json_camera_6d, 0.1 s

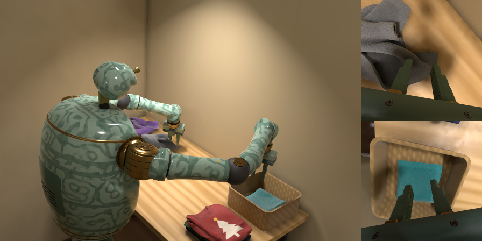R 318 225 1575, -7 91 42, -88 -25 40, 30. L -36 107 2107, 1 71 70, 95 20 -22, 32. Base. Camera 1041, 6 -91 -42
{"right": {"position": [0.318, 0.225, 1.575], "rotation": [-0.466, 0.342, -0.816, -0.882, -0.249, 0.399], "gripper": 0.030}, "left": {"position": [-0.036, 0.107, 2.107], "rotation": [0.300, -0.673, 0.676, 0.954, 0.204, -0.220], "gripper": 0.032}, "base": [0.000, 0.000, 0.000]}

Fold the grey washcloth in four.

{"right": {"position": [0.318, 0.225, 1.575], "rotation": [-0.466, 0.343, -0.816, -0.882, -0.249, 0.399], "gripper": 0.030}, "left": {"position": [-0.035, 0.118, 2.118], "rotation": [0.326, -0.675, 0.662, 0.945, 0.241, -0.220], "gripper": 0.032}, "base": [0.000, 0.000, 0.000]}
